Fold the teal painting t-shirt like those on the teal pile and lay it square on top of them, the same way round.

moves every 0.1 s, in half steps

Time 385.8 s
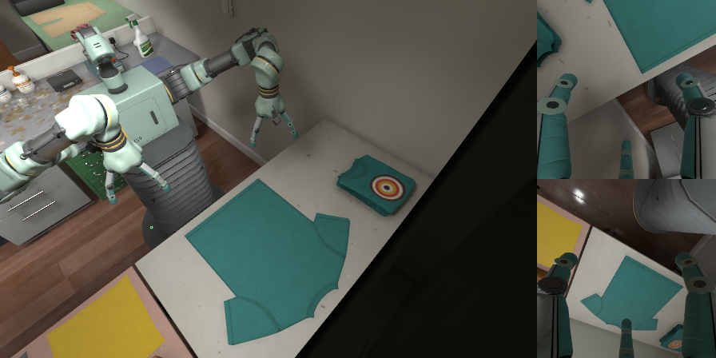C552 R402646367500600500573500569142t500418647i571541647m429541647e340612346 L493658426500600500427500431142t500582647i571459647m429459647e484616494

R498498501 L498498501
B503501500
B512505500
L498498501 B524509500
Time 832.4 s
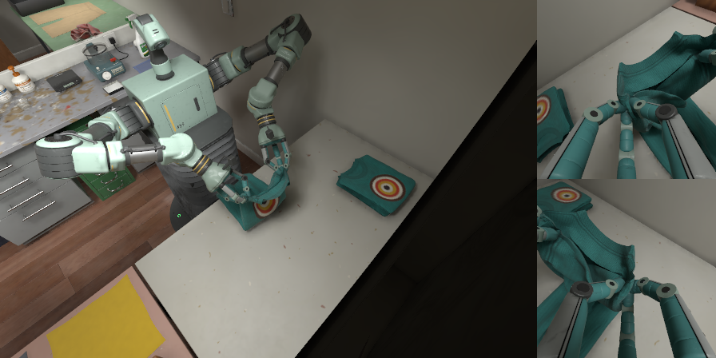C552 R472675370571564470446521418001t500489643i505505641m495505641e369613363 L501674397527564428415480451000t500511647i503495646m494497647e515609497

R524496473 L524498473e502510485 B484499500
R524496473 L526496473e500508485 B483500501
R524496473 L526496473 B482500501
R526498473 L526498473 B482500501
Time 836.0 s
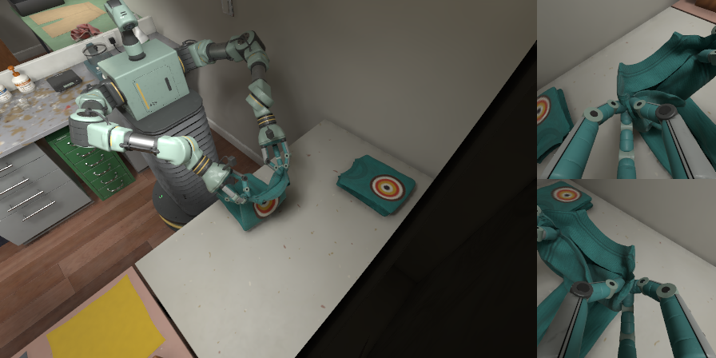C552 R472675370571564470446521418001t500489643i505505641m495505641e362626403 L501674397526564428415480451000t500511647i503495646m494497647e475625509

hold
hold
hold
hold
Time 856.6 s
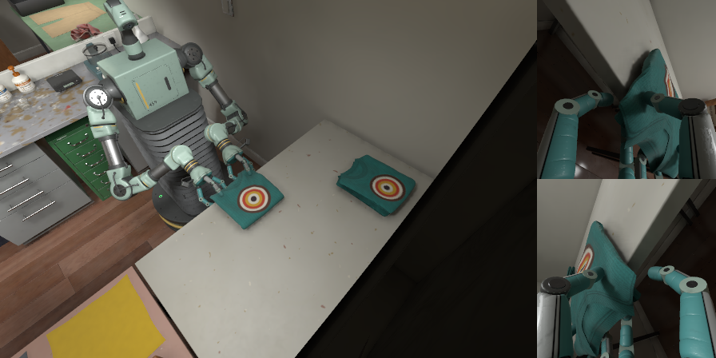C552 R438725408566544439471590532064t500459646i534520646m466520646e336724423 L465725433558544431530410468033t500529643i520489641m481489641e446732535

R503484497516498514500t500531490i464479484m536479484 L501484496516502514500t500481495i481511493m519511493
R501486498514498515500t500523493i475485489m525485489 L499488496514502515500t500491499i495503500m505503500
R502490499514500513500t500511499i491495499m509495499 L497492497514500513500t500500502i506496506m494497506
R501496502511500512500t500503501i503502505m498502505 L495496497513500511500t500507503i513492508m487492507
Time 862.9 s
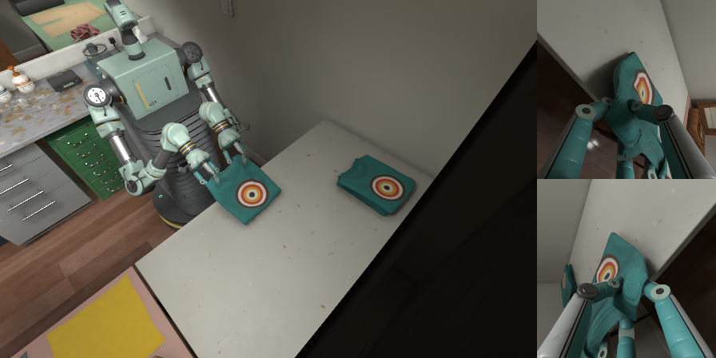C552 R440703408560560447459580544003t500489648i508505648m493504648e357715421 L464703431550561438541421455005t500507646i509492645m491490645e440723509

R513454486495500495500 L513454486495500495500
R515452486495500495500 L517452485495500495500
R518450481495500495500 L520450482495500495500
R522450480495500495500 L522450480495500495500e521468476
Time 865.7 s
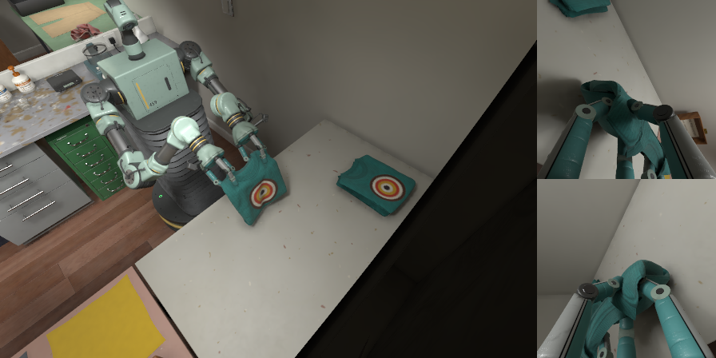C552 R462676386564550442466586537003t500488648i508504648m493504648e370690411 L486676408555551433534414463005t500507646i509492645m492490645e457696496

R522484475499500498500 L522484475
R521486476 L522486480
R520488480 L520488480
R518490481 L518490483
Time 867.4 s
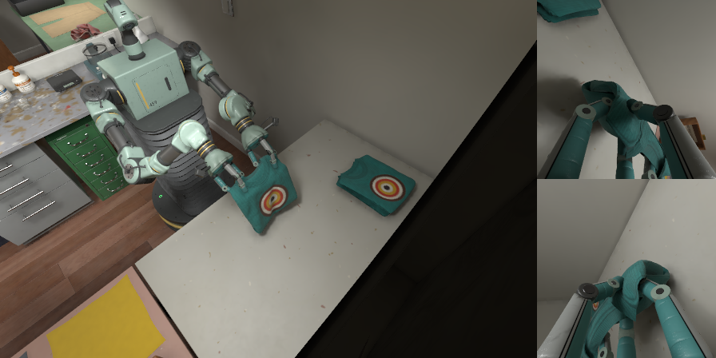C552 R470672377564550442466587537003t500488648i508504648m493504648e373682410 L494672400555550433534414463005t500507646i509492645m492490645e460687494

R499448502e505454503 L497448503e497454495
R497436503e504440501 L497436503e501440496
R497432503e504438501 L497432503e501436496
R499436502e504440501 L499436502e501438498
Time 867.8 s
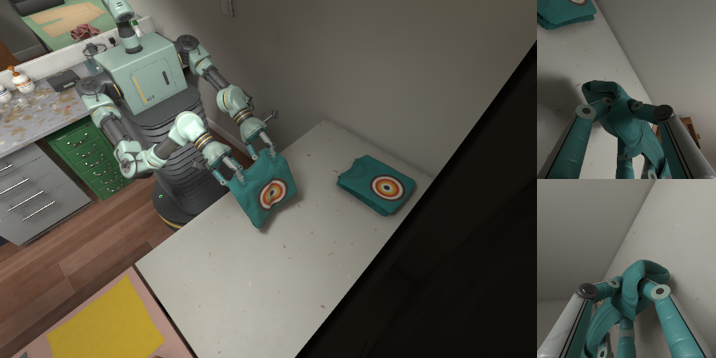C552 R470663377564550442466587537003t500488648i508504648m493504648e374674410 L494663400555550433534414463005t500507646i509492645m492490645e460678493

R499444502e502444501 L499444502e500444500
R499458502e499452502 L499458502e501452504
hold
hold
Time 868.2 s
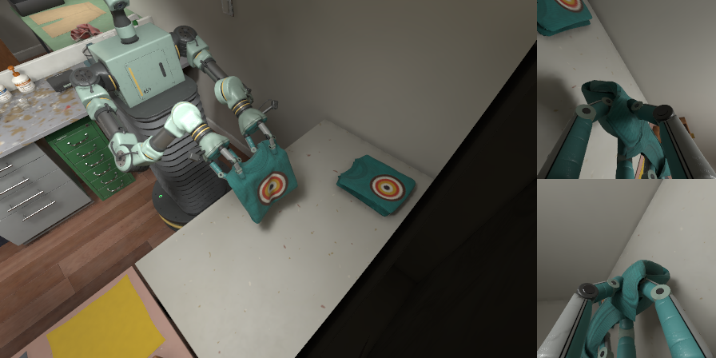C552 R470655377564550442466587537003t500488648i508504648m493504648e374665410 L494655400555550433534414463005t500507646i509492645m492490645e460670493

hold
hold
L499494502
hold
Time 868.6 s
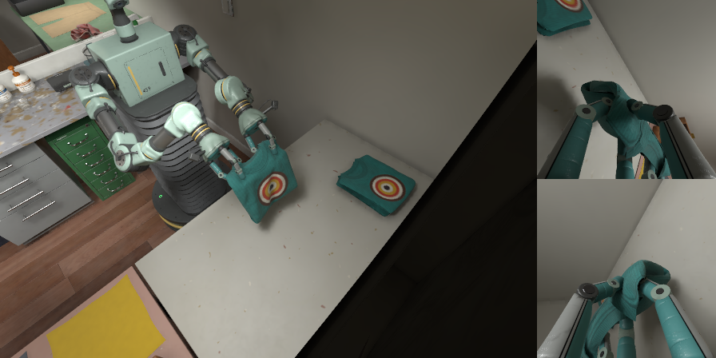C552 R470656377564550442466587537003t500488648i508504648m493504648e373665410 L494656400555550433534414463005t500507646i509492645m492490645e460670494

hold
hold
B504500503
B511499507
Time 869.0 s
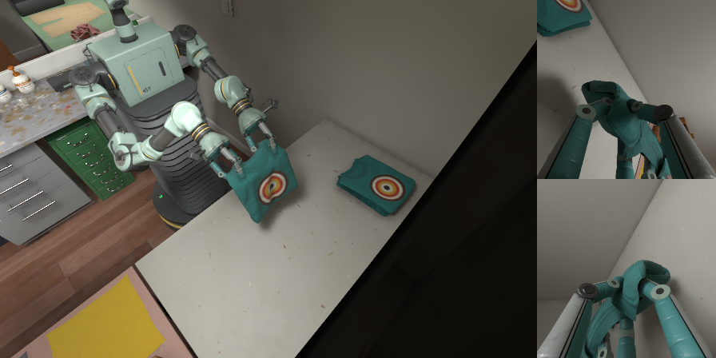C552 R470655378565550442466587536003t500488648i508504648m493504648e374665410 L495655400555550433534413463005t500507646i509492645m492490645e460670493

B519499512
R503500497 B527498516
B534499520
B540498524
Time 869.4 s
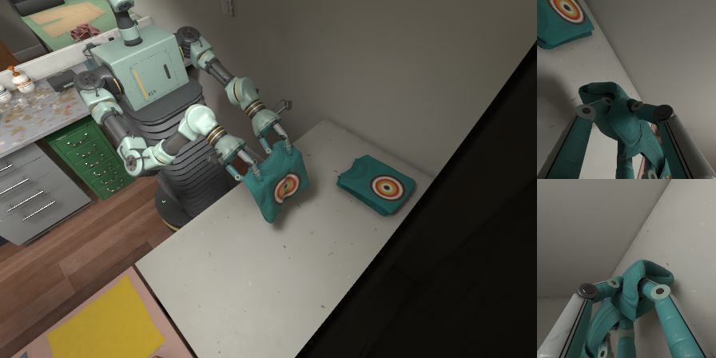C552 R485656374567550445464587535003t500488648i508504648m493504648e385665404 L508655398558550436536414465005t500507646i509492645m492490645e468670490

B545498527
B549498530
B552498531
B553498532
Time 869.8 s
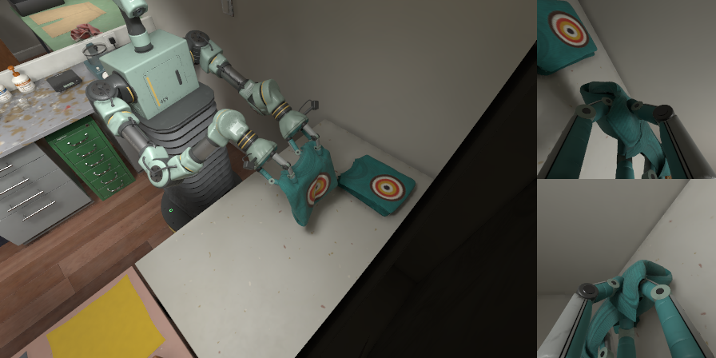C552 R510655371572550451462587532003t500489648i508504648m493504648e408665392 L532655396563550441539414468005t500507646i509492645m492490645e483670486

B554498533
B553498533
B552498532
Lm530523471 B549498529
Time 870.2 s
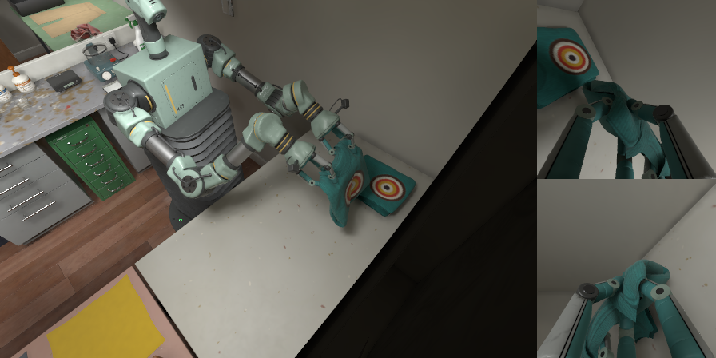C552 R538656370576550458459587528003t500489648i508504648m493504648e434665382 L557655397568550447541414472005t500507646i509492645m492490645e500670481

B545499527
B539498524
B533498521
B526498516
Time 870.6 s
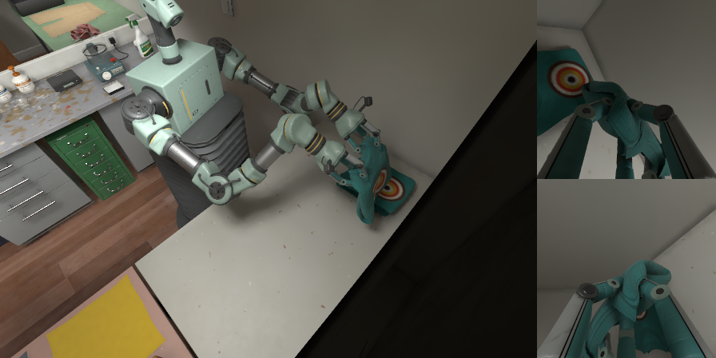C552 R558656371578550463457587526003t500489648i508504648m493504648e454665375 L575655399571550451543414474005t500507646i509492645m492490645e514670479

B519499511
B511500507
hold
hold
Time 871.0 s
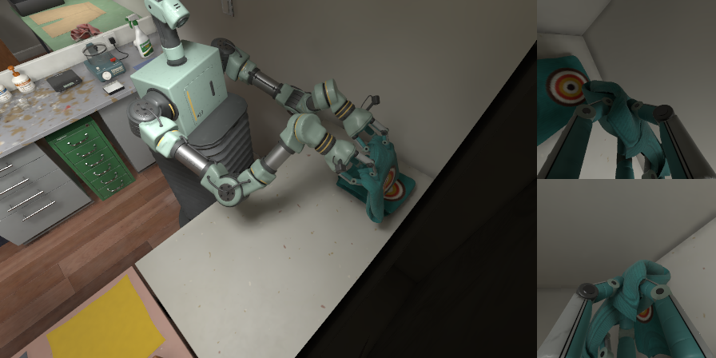C552 R563655371579550464457587525003t500489648i508504648m493504648e461665374 L580655400572550453544414475005t500507646i509492645m492490645e519670479

hold
hold
hold
hold
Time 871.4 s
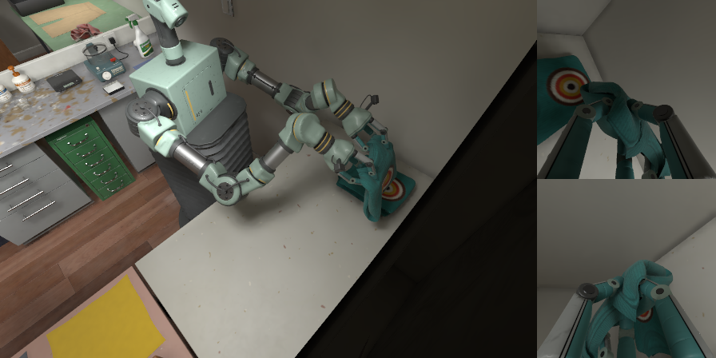C552 R563655371579550464457587525003t500489648i508504648m493504648e461665374 L579655400572550453544414475005t500507646i509492645m492490645e518670479

hold
hold
hold
hold
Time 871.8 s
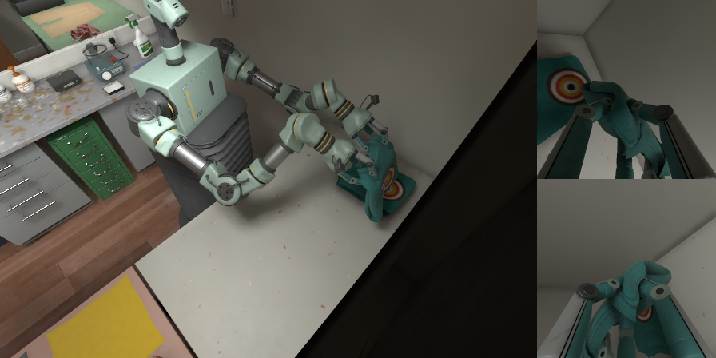C552 R563655371579550464457587525003t500489648i508504648m493504648e461665374 L579655400572550453544414475005t500507646i509492645m492490645e518670479

hold
hold
hold
hold
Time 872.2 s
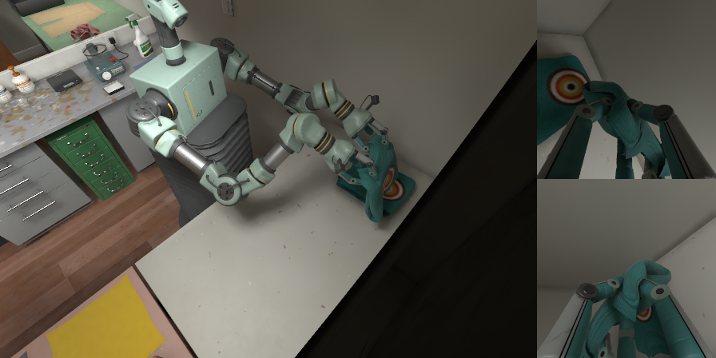C552 R563655371579550464457587525003t500489648i508504648m493504648e461665374 L580655400572550453544414475005t500507646i509492645m492490645e518670479

hold
R499496502 L501496504
R502498506 L503498503
R508500508 L510500506
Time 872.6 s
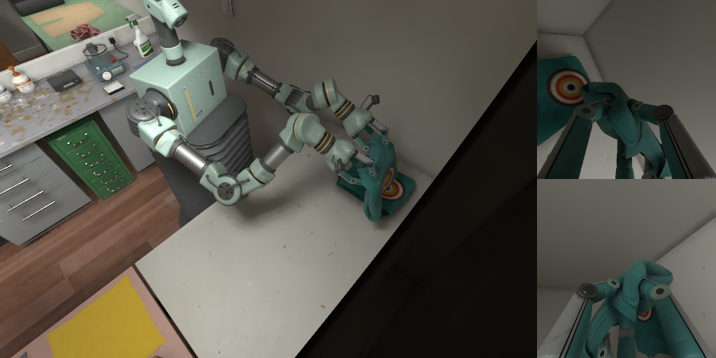C552 R563655372579550464457587525003t500489648i508504648m493504648e461665374 L580655400572550453544414475005t500507646i509492645m492490645e519670479

R513502511502502499500 L517502508502502499500
R518504512 L525504510
R521504515503504497500 L530504513503504497500
R525506518 L535506514
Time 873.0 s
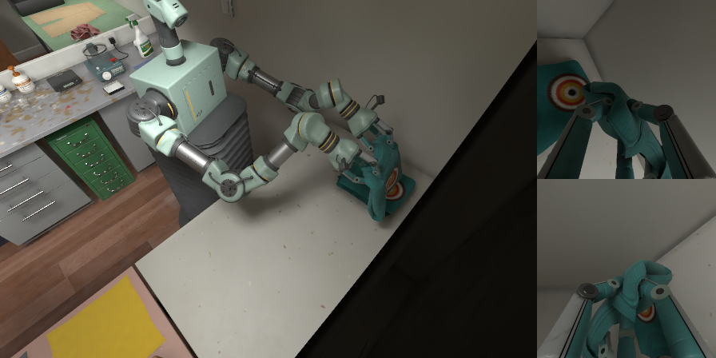C552 R567657373579550464458587527003t500489648i508504648m493504648e463665376 L585657402572550452543414473005t500507646i509492645m492490645e520669481

R528506521503504497500 L539506515503504497500
R532508520503504497500 L543508515503504497500
R533510524503504497500 L545508515503504497500
R535510524503504497500 L548510516503504497500
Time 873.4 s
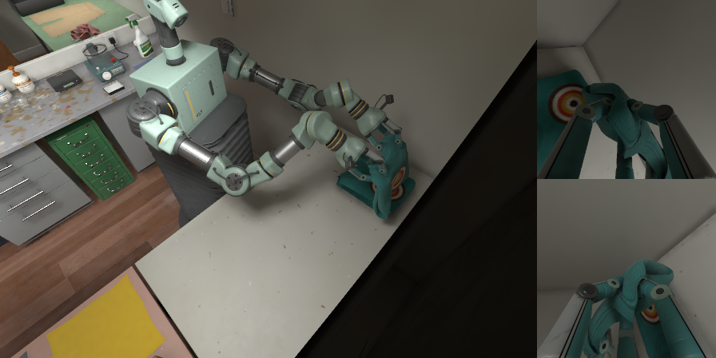C552 R573659377579549463459587530003t500489648i508504648m493504648e467663381 L592659404572550452541414470005t500507646i508492644m492490645e523667485

R536510526503504495500 L550510516503504497500
R538510525503504495500 L550510516503506495500
R538512525503504495500 L550510516503506495500
R538510525503504497500 L548510516503504497500
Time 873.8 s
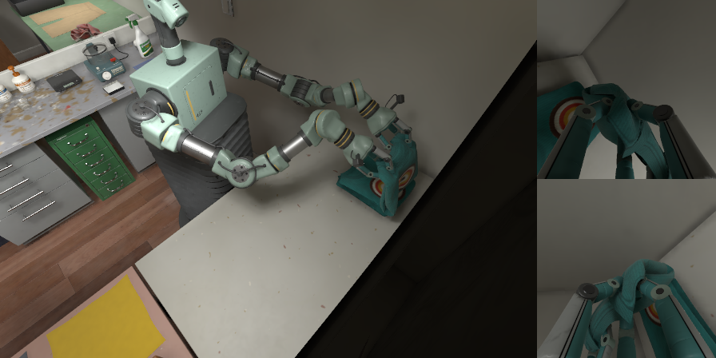C552 R580661381579548462462587532003t500489648i508504648m493504648e470661387 L602661406571550451538413467005t500507646i508492644m492490645e525664488

R535510524505504497500 L548510516503504497500
R533508522503504497500 L545508515503504497500
R530510521503504497500 L541508514503504495500
R528506521503504497500 L536508511503504497500
